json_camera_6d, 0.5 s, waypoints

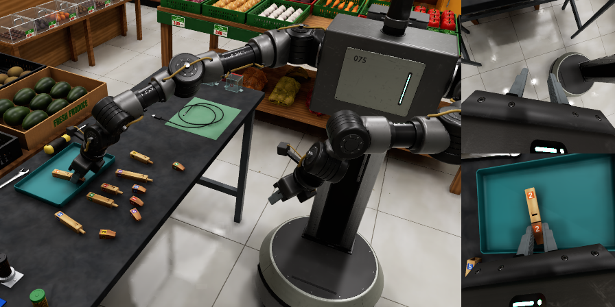R -467 71 1243, -55 59 59, 26 -55 79, 18. L 127 109 1044, -37 43 82, 80 -31 52, 40. Camera 843, 7 -80 -59
{"right": {"position": [-0.467, 0.071, 1.243], "rotation": [-0.791, -0.593, -0.154, 0.260, -0.553, 0.792], "gripper": 0.018}, "left": {"position": [0.127, 0.109, 1.044], "rotation": [-0.474, -0.850, 0.231, 0.799, -0.305, 0.517], "gripper": 0.040}}

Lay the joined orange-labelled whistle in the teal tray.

{"right": {"position": [-0.467, 0.072, 1.243], "rotation": [-0.791, -0.592, -0.153, 0.259, -0.552, 0.792], "gripper": 0.028}, "left": {"position": [0.127, 0.109, 1.044], "rotation": [-0.474, -0.849, 0.231, 0.799, -0.306, 0.517], "gripper": 0.040}}
